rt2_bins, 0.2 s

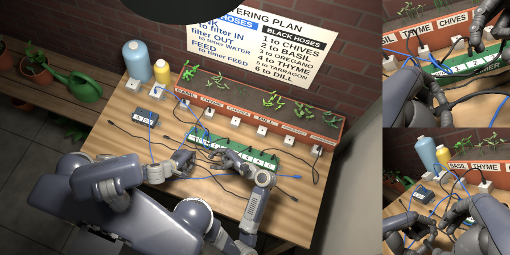R 364 -182 1013, -37 78 -51, 90 43 0, 28, tips 15 25 124, 23 68 125, 6 69 125, -10 40 66, -21 39 60. L 348 -102 932, 12 -43 -90, -99 -5 -11, 0, tips 17 -36 106, 18 -59 107, 7 -45 63, -10 -43 56, -22 -42 51. Base. Camera -105 -300 2372, 39 17 -91, 37 -93 -2

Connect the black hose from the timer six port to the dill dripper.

0 125 131 127 128 128 128 181 128 128 128 128 128 128 128 128 128 128 128 128 128 128 128 125 122 131 110 129 145 255 128 128 128 128 128 128 128 128 128 128 128 128 128 128 128 128 128 128
